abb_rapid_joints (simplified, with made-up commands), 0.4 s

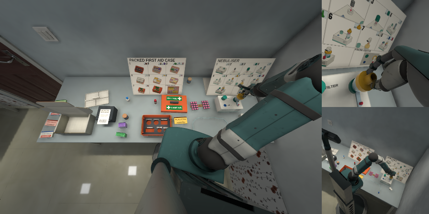R joints 30 31 118 -7 -1, 538 -257 163, 2 -2 -100, 87 -49 3, 0, tips 3 37 124, 27 57 125, 7 45 70. Torso joints 694. Base. Camera -4 190 822, 39 12 -92, 29 -96 0
MoveAbsJ [29.8,30.8,117.6,-7.0,-0.7], v10, fine, tool0;
g_MoveTo 0.0;
Set_thumb [3.2,36.5,124.1];
Set_index [27.4,56.6,125.2];
Set_middle [6.6,44.9,70.3];
Set_torso [694.3];
Set_base [0.0,0.0,0.0];

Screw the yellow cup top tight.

MoveAbsJ [29.8,30.8,117.5,-7.0,-0.7], v10, fine, tool0;
Set_thumb [16.5,44.8,121.7];
Set_index [21.0,48.4,121.8];
Set_middle [6.6,44.9,69.4];
